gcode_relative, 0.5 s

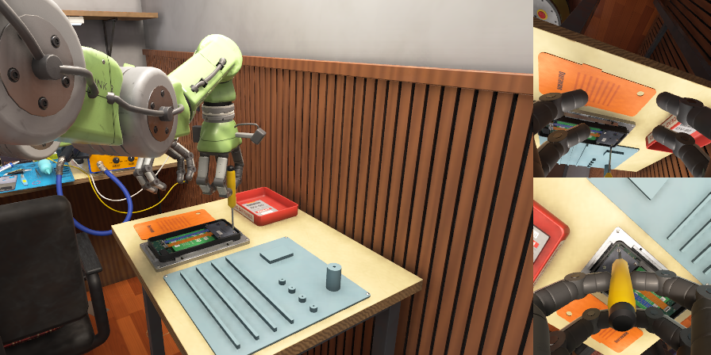R 517 129 928, 0 0 -100, -83 -56 0, 11, tips 19 -14 130, 18 13 131, -18 6 130, -18 -6 130. L 506 323 895, 9 -42 -90, 98 22 0, 60, tips 18 38 138, 18 -38 139, -18 -39 139, -18 38 139. Base. Camera 116 -478 1218, 61 72 -34, 76 -65 0

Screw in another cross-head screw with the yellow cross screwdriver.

T1 G91 G1 X-2.4 Y-19.5 Z0.2 A0.1 B0.0 C61.1 S0.0
